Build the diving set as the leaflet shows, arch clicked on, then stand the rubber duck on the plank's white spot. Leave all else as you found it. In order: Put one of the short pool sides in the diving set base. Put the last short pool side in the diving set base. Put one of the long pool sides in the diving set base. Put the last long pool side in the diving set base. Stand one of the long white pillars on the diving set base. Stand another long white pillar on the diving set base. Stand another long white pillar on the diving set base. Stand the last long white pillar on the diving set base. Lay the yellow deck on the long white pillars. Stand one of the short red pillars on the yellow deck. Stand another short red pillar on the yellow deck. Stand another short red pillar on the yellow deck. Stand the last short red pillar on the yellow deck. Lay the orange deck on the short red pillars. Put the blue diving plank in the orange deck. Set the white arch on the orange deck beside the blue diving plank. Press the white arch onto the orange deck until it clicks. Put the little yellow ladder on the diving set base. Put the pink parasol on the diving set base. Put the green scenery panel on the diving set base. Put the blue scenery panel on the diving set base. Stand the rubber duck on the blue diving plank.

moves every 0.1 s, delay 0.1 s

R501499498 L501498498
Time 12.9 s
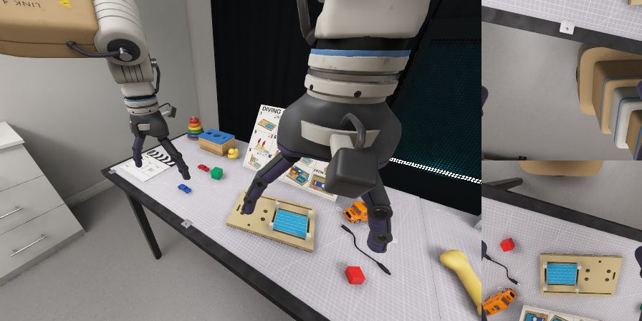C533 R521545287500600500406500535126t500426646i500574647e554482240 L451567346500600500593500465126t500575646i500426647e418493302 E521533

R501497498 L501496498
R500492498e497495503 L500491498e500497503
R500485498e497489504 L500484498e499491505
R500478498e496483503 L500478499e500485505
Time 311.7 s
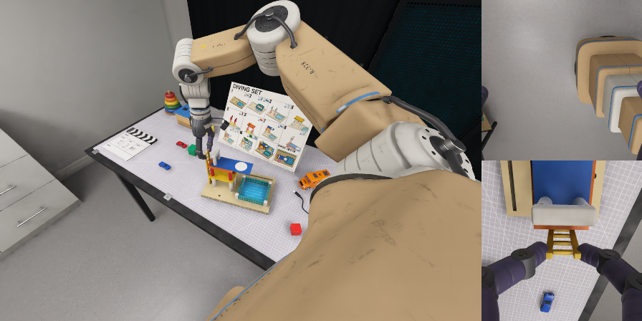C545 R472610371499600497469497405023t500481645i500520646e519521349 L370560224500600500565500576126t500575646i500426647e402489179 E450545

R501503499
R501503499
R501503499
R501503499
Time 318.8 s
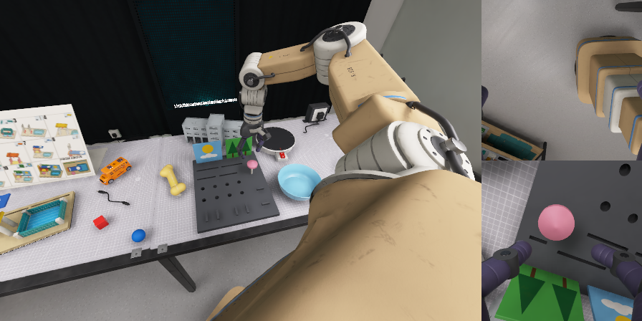C545 R511621383500600500416500446052t500466646i500534647e552529356 L369560224500600500565500576126t500575646i500426647e400490180 E450545

hold
L503498498
hold
hold
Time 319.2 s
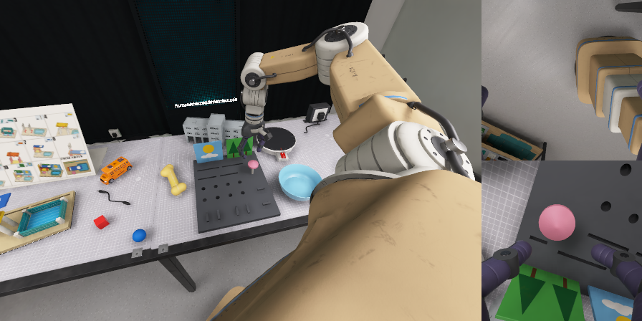C545 R513621383500600500416500446052t500466646i500534647e554529356 L370560224500600500565500576126t500575646i500426647e401489179 E450545

R503510498e500509501
R507522497e502516502
R507527497e499520502
R504525498500501500500e496518502
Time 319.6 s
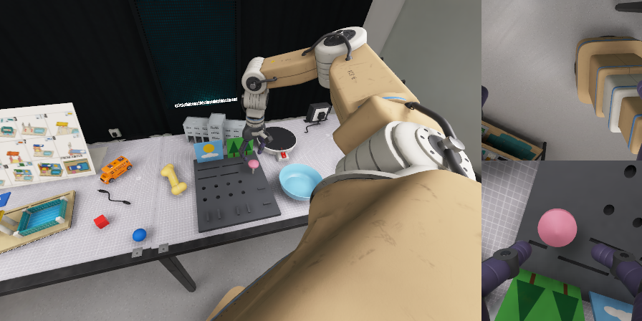C545 R514626382500600500416500446052t500466646i500534647e555532356 L370560224500600500565500576126t500575646i500426647e402489179 E450545

R502521498
R500513499
R500505498
R501501498
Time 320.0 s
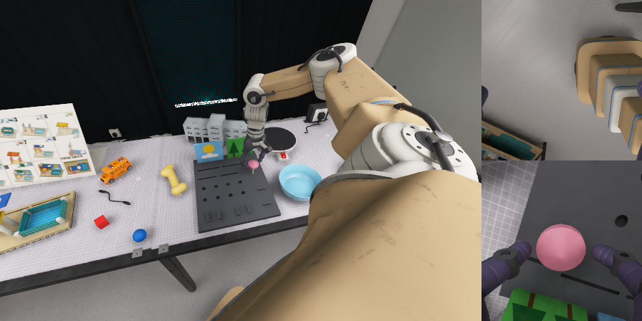C545 R515636382500600500416500446052t500466646i500534647e553538356 L370560224500600500565500576126t500575646i500426647e401489179 E450545

hold
Rt500505500i500495500
hold
Rt500505500i500495500
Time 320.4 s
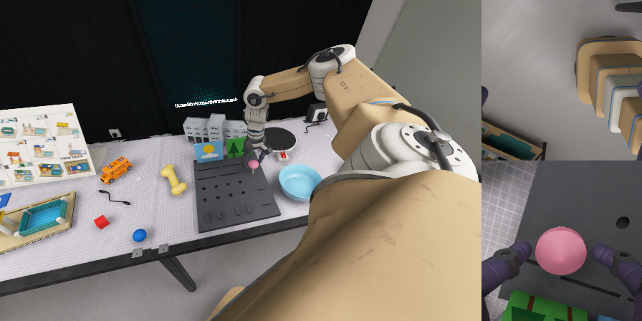C545 R515636382500600500416500446050t500467646i500533647e554538356 L370560224500600500565500576126t500575646i500426647e401489179 E450545

Rt500505500i500495500
Rt500505500i500495500 L501499498
Rt500512497i500481495
Rt500524491i500463484
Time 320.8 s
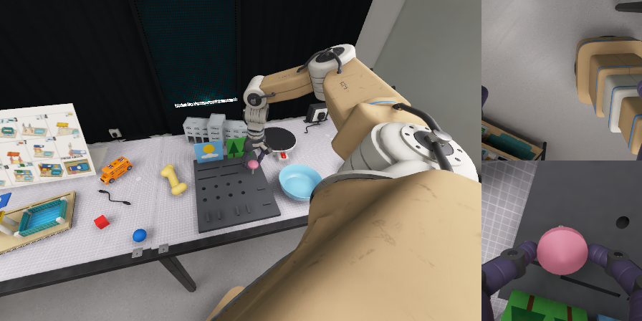C545 R515636382500600500416500446040t500472646i500529647e554538356 L370560224500600500565500576126t500575646i500426647e401489179 E450545

Rt500532485i500453474
Rt500529487i500458478
Rt500528488i500459480
Rt500527489i500460481
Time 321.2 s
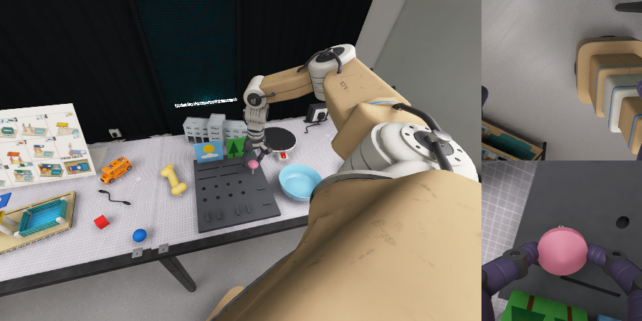C545 R515636382500600500416500446036t500474645i500526646e554538356 L370560224500600500565500576126t500575646i500426647e401489179 E450545

Rt500526490i500461482
hold
Rt500525490i500462482
hold
hold
R501498499
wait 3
R501490498
R499482498500501500500
R493480495500506500500
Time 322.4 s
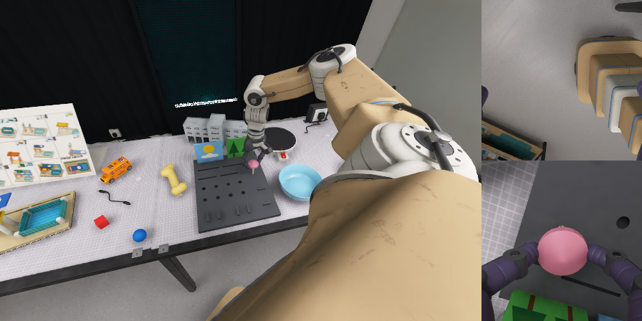C545 R515635382500600500416500446036t500474645i500527646e554538356 L370560224500600500565500576126t500575646i500426647e401489179 E450545

R487483493500511500500
R482486491500515500500
R479489490500518500500
R479490489500519499500
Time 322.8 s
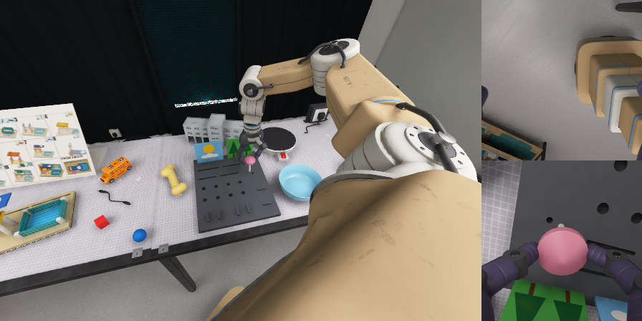C545 R510628380500600500409500459036t500474645i500527646e553535356 L370560224500600500565500576126t500575646i500426647e401489179 E450545

R479490489500518500500
R480490490500518500500
R480490490500518500500
R479490489500518500500e480492499
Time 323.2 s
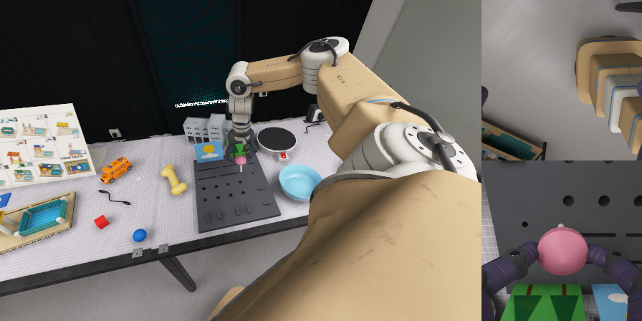C545 R501625376500600500401500485036t500474645i500527646e546534357 L370560224500600500565500576126t500575646i500426647e401489179 E450545

R478490489500518500500e478489498
R479489490500518500500
R480490490500518500500
R482491491500517500500e481494497
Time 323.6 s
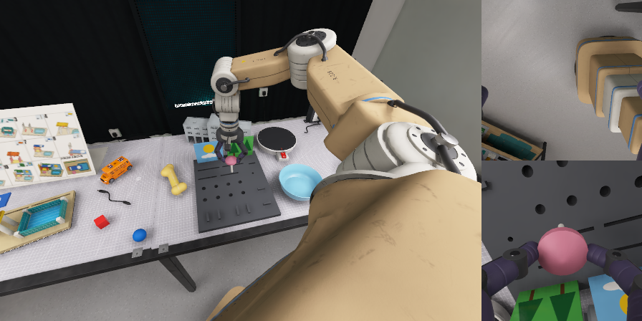C545 R492621372500600500401500512036t500474645i500527646e539531356 L370560224500600500565500576126t500575646i500426647e402489179 E450545

R484492492500514501500e482492496
R487493493500511501500
R493495495500507500500
R497496497
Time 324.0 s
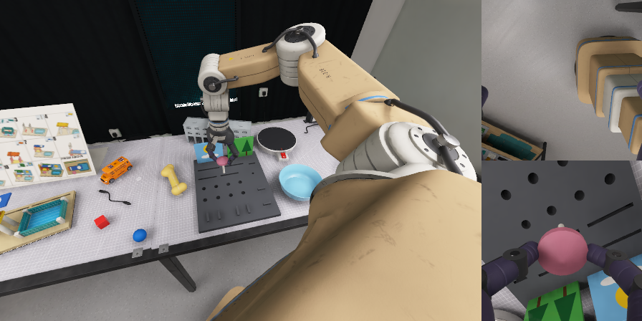C545 R485618369500600500405500533036t500474645i500527646e533529355 L370560224500600500565500576126t500575646i500426647e402489179 E450545

R500498499500501500500
R500499499
hold
hold
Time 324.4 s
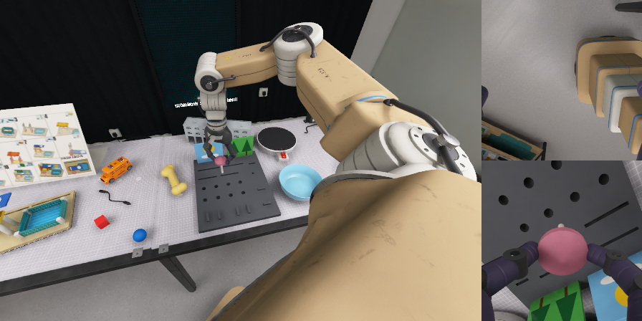C545 R484618369500600500407500536036t500474645i500527646e532529355 L370560224500600500565500576126t500575646i500426647e402489179 E450545

B503501505
B508505515
B514509526
B519512537
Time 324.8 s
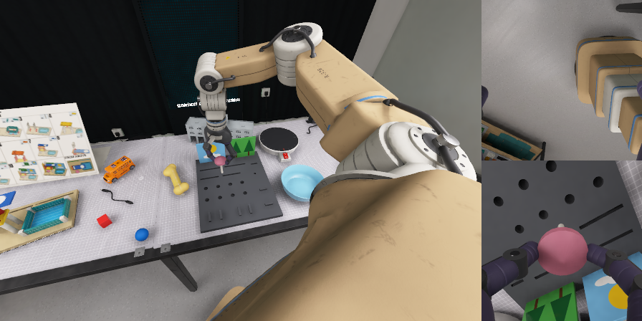C545 R483618369500600500407500536036t500474645i500527646e530529355 L370560224500600500565500576126t500575646i500426647e400489179 E450545

B524515546
B529519555
B533522563
B537525571
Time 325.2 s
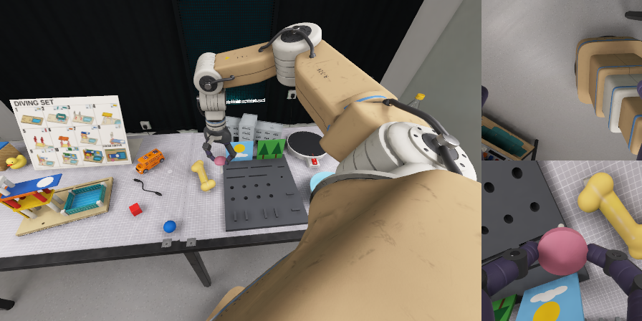C545 R483618369500600500407500536036t500474645i500527646e531529355 L370560224500600500565500576126t500575646i500426647e401490179 E450545

B540527576
B541528579
B542528581
B543529582
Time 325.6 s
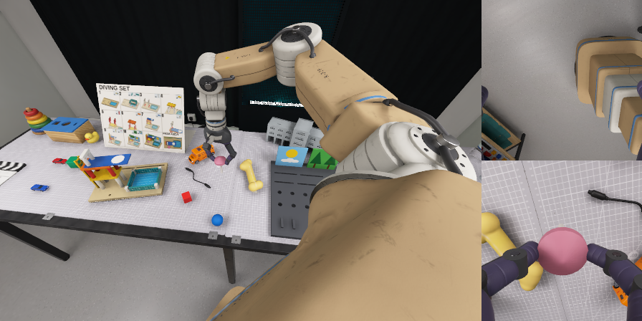C545 R483618369500600500407500536036t500474645i500527646e525529356 L370560224500600500565500576126t500575646i500426647e400490176 E450545

B542529581
B540528578
B538526574
B535524567
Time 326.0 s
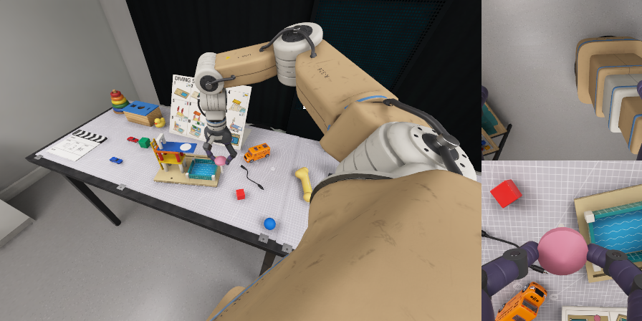C545 R484618369500600500407500536036t500474645i500527646e532528354 L370560224500600500565500576126t500575646i500426647e402489178 E450545

B531521559
B527518552
B522514541
B517510532
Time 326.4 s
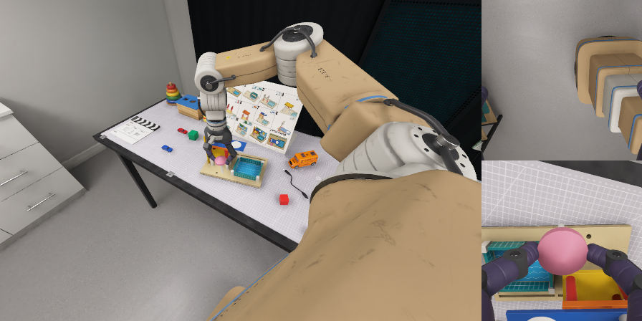C545 R484618369501600500407501536036t500474645i500527646e533528355 L371560224500600500565500576126t500575646i500426647e402489179 E450545

B511507521
B505503510
hold
hold
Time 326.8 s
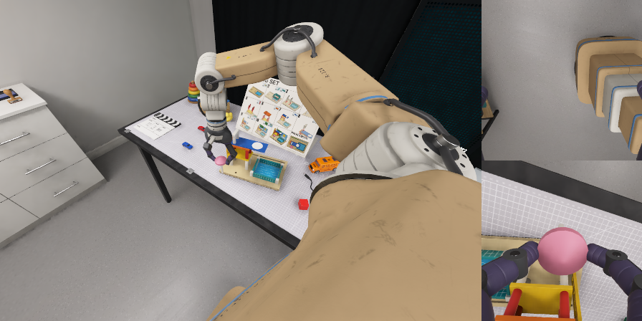C545 R484618369501600500407501536036t500474645i500527646e533528355 L371560224500600500565500576126t500575646i500426647e402489179 E450545

hold
hold
hold
hold
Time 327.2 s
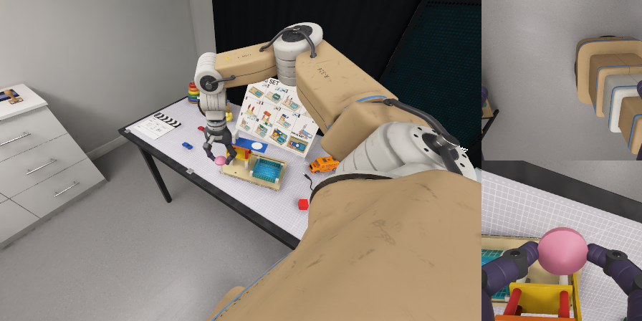C545 R484618369500600500407500536036t500474645i500527646e531529355 L370560224500600500565500576126t500575646i500426647e401489179 E450545

hold
R508504506
R515511514500501501500
R523517522501502501500
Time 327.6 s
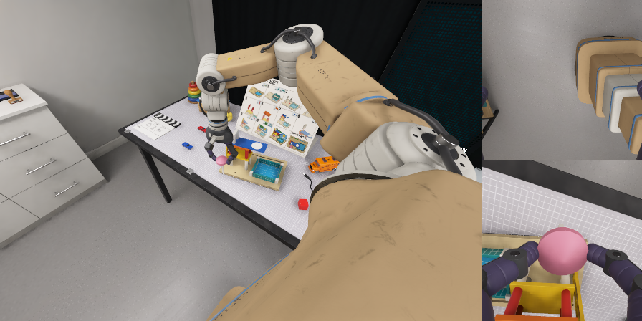C545 R485619371500600500407500536036t500474645i500527646e532529355 L370560224500600500565500576126t500575646i500426647e402489179 E450545

R527520527501502502500
R524519524
R518516517501501501500
R510512508
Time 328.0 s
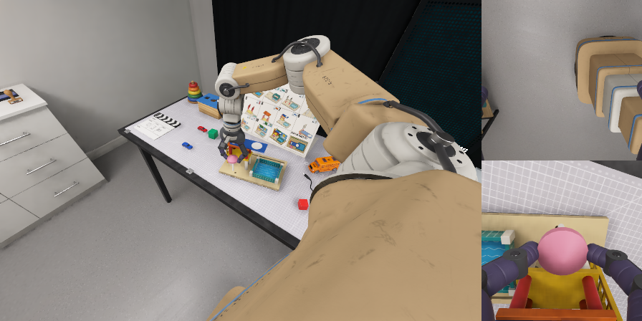C545 R495628381498600500407498538036t500474645i500527646e538534356 L370560224500600500565500576126t500575646i500426647e401489179 E450545

R504509501
R501507498
R500504499
R500501499
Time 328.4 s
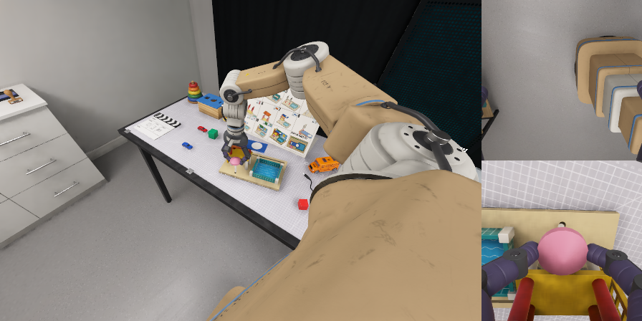C545 R497632382498600501408498538036t500474645i500527646e539537357 L370560224500600500565500576126t500575646i500426647e401489179 E450545

hold
hold
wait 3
R499499499
hold
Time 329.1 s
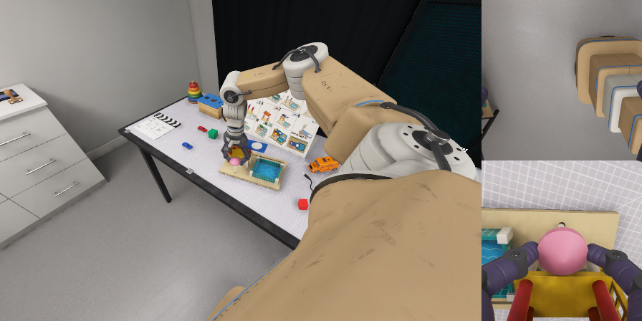C545 R497633383498600501408498538036t500474645i500527646e539537357 L370560224500600500565500576126t500575646i500426647e401489179 E450545

hold
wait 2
R501500499
R501502499
R500503499
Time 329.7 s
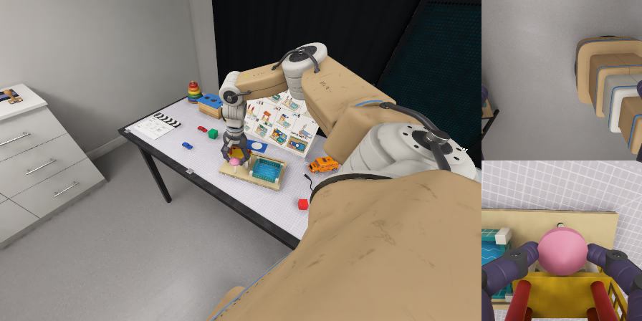C545 R496633383498600501408498538036t500474645i500527646e539538357 L370560224500600500565500576126t500575646i500426647e401489179 E450545

R500503499500499500500
R501503498
R501503498500500500500
R501504499
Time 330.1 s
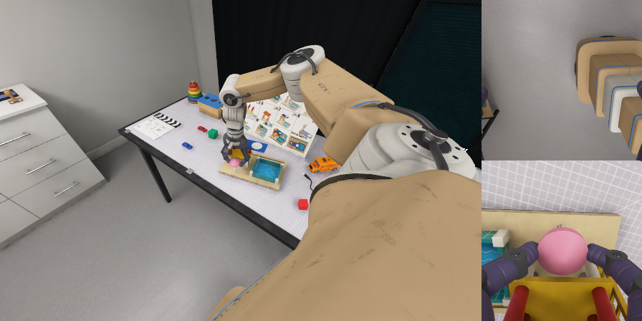C545 R496635383498600501407498537036t500474645i500527646e538539357 L370560224500600500565500576126t500575646i500426647e401489179 E450545

R500503499
hold
hold
hold
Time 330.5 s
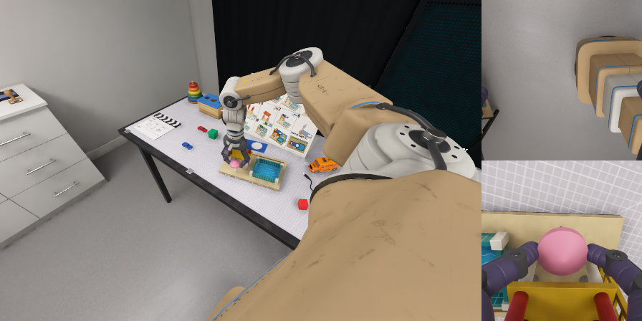C545 R496637383498600501407498538036t500474645i500527646e538540357 L370560224500600500565500576126t500575646i500426647e401489179 E450545

Rt500513496i500479493
Rt500499500i500499500
Rt500498500i500502500
Rt500496500i500504500
Rt500494500i500506500
Rt500494500i500506500
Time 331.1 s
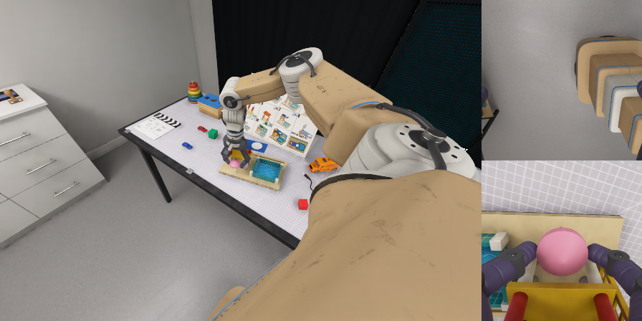C545 R496637383498600501407498538042t500471645i500529647e538540357 L370560224500600500565500576126t500575646i500426647e401489179 E450545

Ri500503500
hold
R501491499t500500501
R501479499
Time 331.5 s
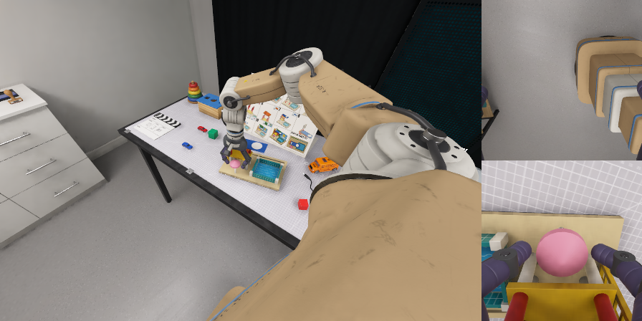C545 R496637383498600501407498538052t500465645i500534647e538540357 L370560224500600500565500576126t500575646i500426647e401489179 E450545

R500465498e502479499
R501453498
R501446498500499499500
R501446498500496499500
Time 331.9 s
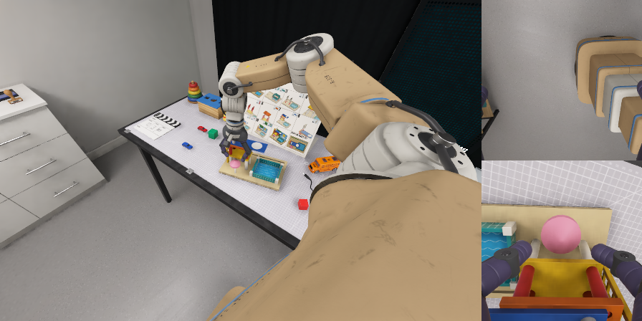C545 R496624383498600501407497538052t500466646i500534647e541532356 L370560224500600500565500576126t500575646i500426647e402489179 E450545

R500452497499489499500t500512500i500488500e497474495
R500465496499479499500t500513500e495479495
R500479495500471499500t500513500i500488500e495485496
R501491495500468499500i500488500e496491497
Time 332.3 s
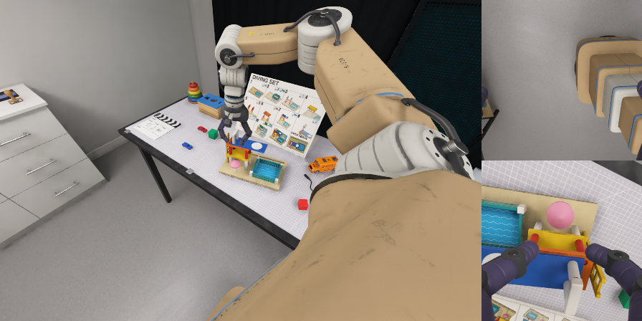C545 R496606382498600501404498527040t500472647i500529647e542522355 L370560224500600500565500576126t500575646i500426647e401490179 E450545

R501497495500467499500t500506500i500495500
R500499495500468500500t500505500i500494500
R500499494500468500500t500509497i500489496
R500498494501469500500t500502499i500498499
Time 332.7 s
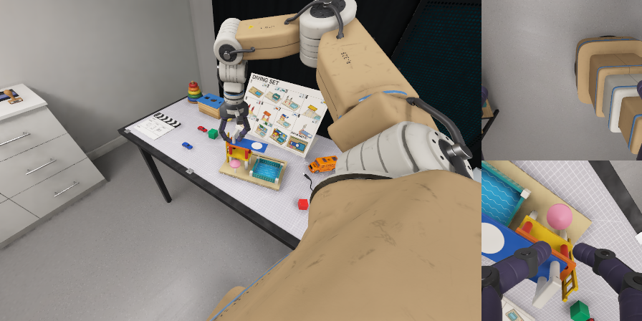C545 R496603381499600500402499480018t500483646i500517647e542519354 L370560224500600500565500576126t500575646i500426647e401489179 E450545

R500498495501468499500t500499500i500501500
R500499495500468499500
R500500495500468500500
R501501495500468500500e497495498
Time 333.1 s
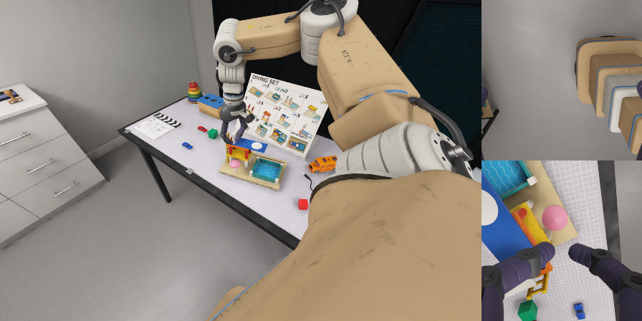C545 R496603379499600500421499438011t500486645i500514646e542517354 L370560224500600500565500576126t500575646i500426647e401489179 E450545

R501502495500468500500
R500503494501468500500
R500504494501468500500e497503501
R500504495500468499500e496506502
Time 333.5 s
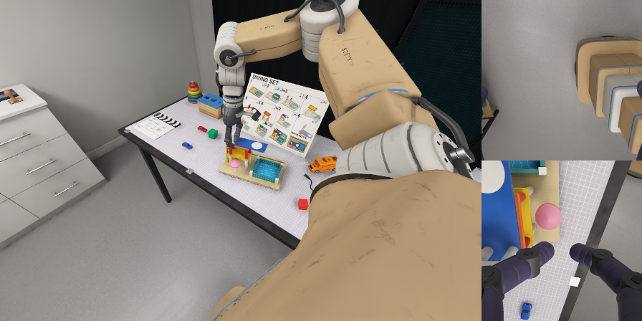C545 R496604377499600500464500407013t500485646i500515646e542516353 L370560224500600500565500576126t500575646i500426647e402489179 E450545

R501504495500470499500e496503501
R501504496500473500500
R500503496500478500500e498504501
R500502497501484500500e498507502
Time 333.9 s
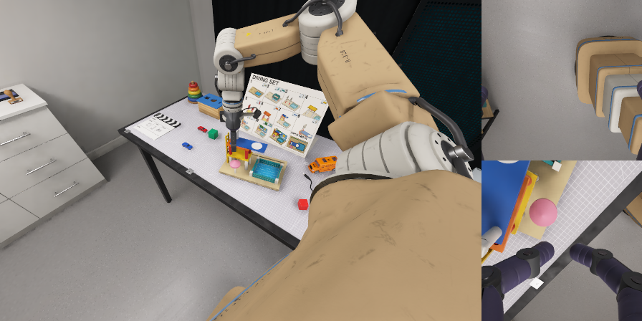C545 R496607375500600500507500400013t500485646i500515646e542517353 L370560224500600500565500576126t500575646i500426647e401490179 E450545

R501500498501491500500
R501499498500496500500
hold
hold
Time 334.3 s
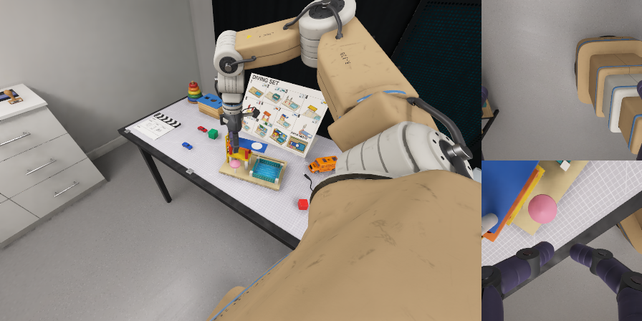C545 R496608375500600500523500403013t500485646i500515646e542519354 L370560224500600500565500576126t500575646i500426647e401489179 E450545

hold
B498499496
B489495485
B478490470
